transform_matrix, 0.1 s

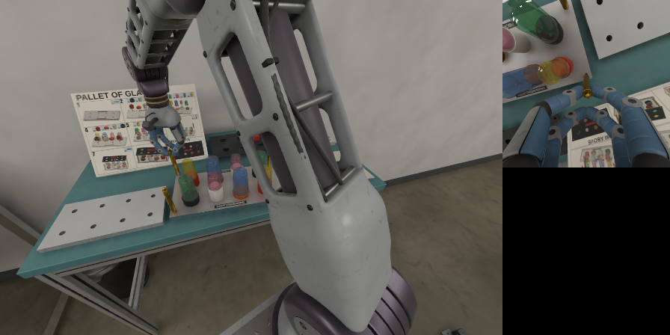R 870 110 128, 0 0 -100, 56 83 0, 7, tips 18 -9 146, 18 14 146, -18 4 145, -18 -5 145. Base. Camera 300 146 467, 66 -39 -64, -51 -86 0
matrix: -0.831 0.556 0.000 0.870 0.556 0.831 0.000 0.110 0.000 0.000 -1.000 0.128; gripper: 0.007; thumb: 0.018 -0.009 0.146; index: 0.018 0.014 0.146; middle: -0.018 0.004 0.145; ring: -0.018 -0.005 0.145
base: 0.000 0.000 0.000

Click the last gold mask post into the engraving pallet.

matrix: -0.831 0.556 -0.001 0.870 0.556 0.831 0.001 0.110 0.001 0.000 -1.000 0.126; gripper: 0.000; thumb: 0.018 0.022 0.125; index: 0.018 -0.030 0.115; middle: -0.018 -0.035 0.113; ring: -0.018 0.035 0.113
